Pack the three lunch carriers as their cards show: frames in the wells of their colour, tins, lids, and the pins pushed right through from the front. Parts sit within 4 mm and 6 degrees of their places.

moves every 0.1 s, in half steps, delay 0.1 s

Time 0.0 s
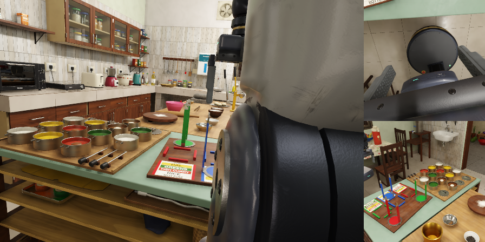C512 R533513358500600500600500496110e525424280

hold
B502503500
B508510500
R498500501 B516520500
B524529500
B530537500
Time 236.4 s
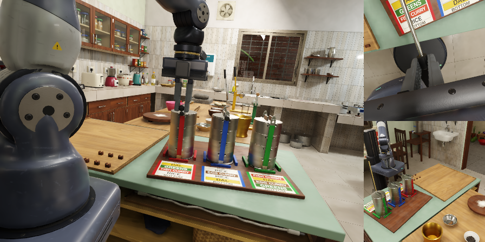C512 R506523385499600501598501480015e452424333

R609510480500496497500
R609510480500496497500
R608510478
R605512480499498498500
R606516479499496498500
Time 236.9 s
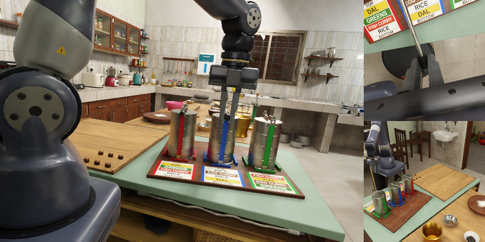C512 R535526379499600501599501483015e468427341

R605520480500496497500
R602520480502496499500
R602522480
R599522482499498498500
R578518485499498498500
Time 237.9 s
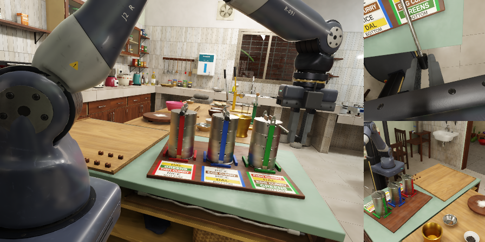C512 R573533371500600501599500487015e499442346

hold
hold
R497498500
hold
R497498500
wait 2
R499498523
R503498548498498501500
R505500558
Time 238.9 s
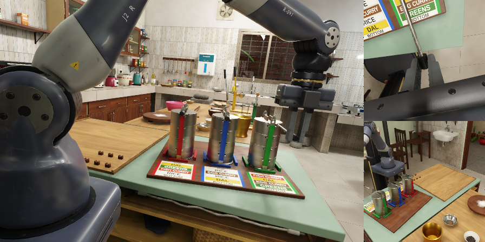C512 R573533374500600501599500488015e499442347

R505500554
R504498542
R502500530
R502500523
R500498520
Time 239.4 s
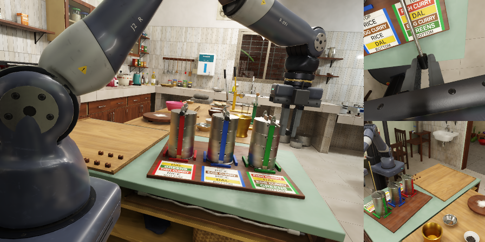C512 R575533387500600500599500488015e503447354

R499498513
hold
hold
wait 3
R498498497
hold
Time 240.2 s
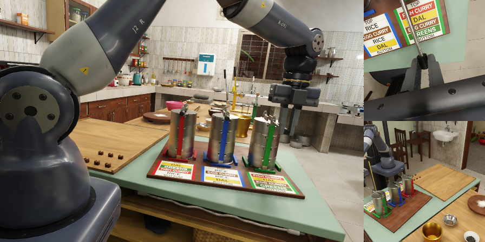C512 R575533389500600500599500488015e503447355

hold
hold
R500498520
R502498540
R505500554
R504500556
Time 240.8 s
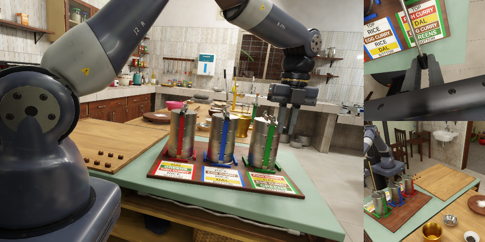C512 R576533392500600500599500488015e504449357

R504500556
R504500556
R502500550
R502498540
R500498530
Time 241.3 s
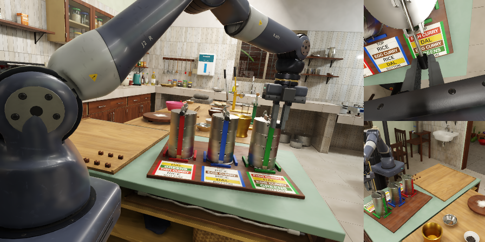C512 R578533409500600500599500488015e507457366

R499498523
R500498520
R499500518
R498500511
hold
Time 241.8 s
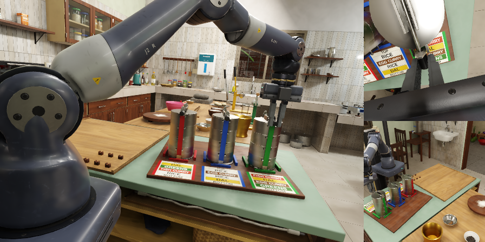C512 R579533415500600500599500488015e509460369

R497498500
hold
R497498500500500500514
hold
hold
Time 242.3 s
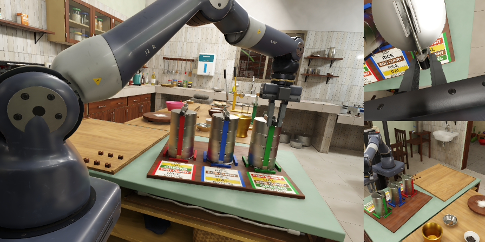C512 R578533415500600500599500488028e509460370

hold
R499494498
R499468498
R499438496
R498414484
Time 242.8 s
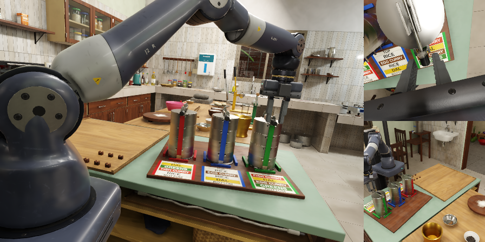C512 R578529415500600500599500488029e508460369

R495400474
R495398466
R495406459
R494434448
R493470443
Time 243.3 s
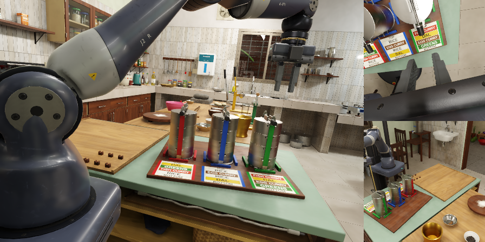C512 R578504407500600501599500488029e505454364

R495506452
R495528466
R497522482
R498506494
hold
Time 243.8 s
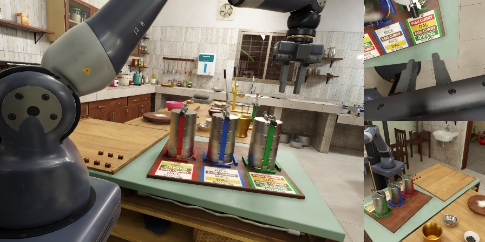C512 R577506397500600500599500488029e502448358

hold
hold
hold
hold
hold
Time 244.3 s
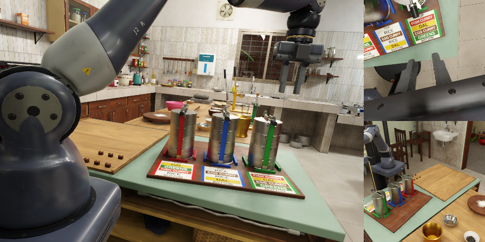C512 R577506397500600500599500488029e502448358

hold
hold
hold
hold
hold
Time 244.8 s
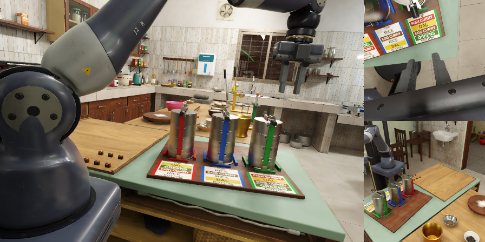C512 R577506397500600500599500488029e502448358

done
